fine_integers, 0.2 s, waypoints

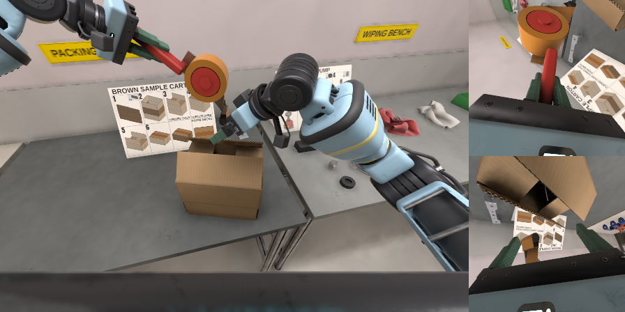R 478 11 312, 41 53 -74, -79 61 0, 110. L 584 180 461, 54 -66 -53, 5 65 -76, 22. Base. Head 0 45. Camera 90 0 596, 71 0 -71, 0 -100 0
47775,1096,31220,-10860,21926,4156,11000,58407,18008,46067,-2619,23527,-10999,2184,0,0,0,0,7859

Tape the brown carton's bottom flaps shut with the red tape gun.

47964,5613,31725,-10852,21893,4163,11000,58107,16917,46156,-2668,23493,-11049,9,18,17,-1,0,7841
